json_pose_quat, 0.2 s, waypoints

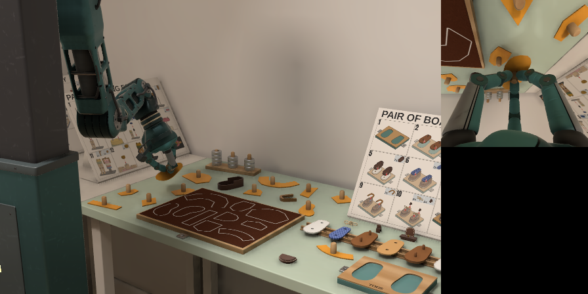R 499 67 841, 46 7 -89, 43 85 29, 9, tips 0 -13 151, 11 6 151, -11 6 151. Base. Camera -864 -850 1349, 85 46 -27, 47 -88 -1
{"arm": {"position": [0.499, 0.067, 0.841], "rotation": [0.219, 0.251, 0.938, 0.098], "gripper": 0.009, "thumb": [0.000, -0.013, 0.151], "index": [0.011, 0.006, 0.151], "middle": [-0.011, 0.006, 0.151]}, "base": [0.000, 0.000, 0.000]}

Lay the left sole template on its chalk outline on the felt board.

{"arm": {"position": [0.482, 0.047, 0.843], "rotation": [0.241, 0.425, 0.858, 0.155], "gripper": 0.000, "thumb": [0.000, -0.005, 0.147], "index": [0.000, 0.000, 0.144], "middle": [0.000, 0.000, 0.144]}}
